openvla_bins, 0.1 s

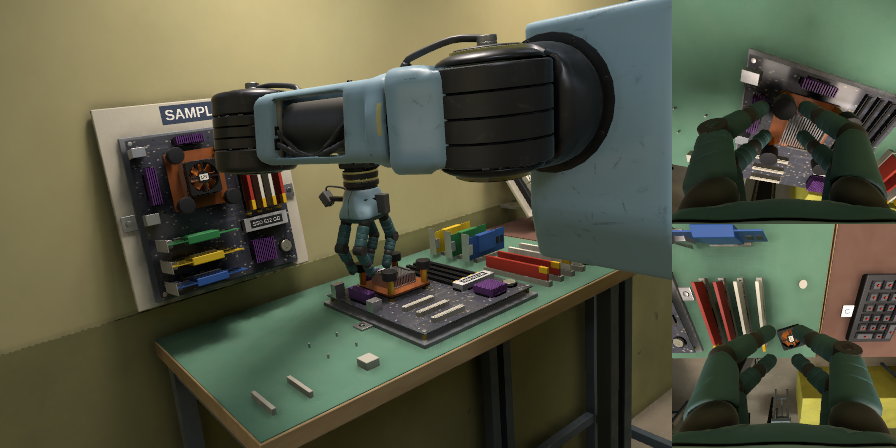R 428 -54 1040, 11 97 22, 81 -22 54, 16, tips 19 -16 131, 19 16 131, -19 16 131, -19 -17 131. L 57 68 936, 11 97 22, 63 -24 74, 29, tips 19 23 131, 19 -23 131, -19 -22 131, -19 23 131. Base. Camera 350, -11 -97 -22

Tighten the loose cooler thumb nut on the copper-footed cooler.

128 128 128 128 128 128 37 128 128 128 128 128 128 128 128 128 128 128 128 128 127 132 123 84 118 67 128 128 128 128 128 128 128 128 128 128 128 128 128 128 128
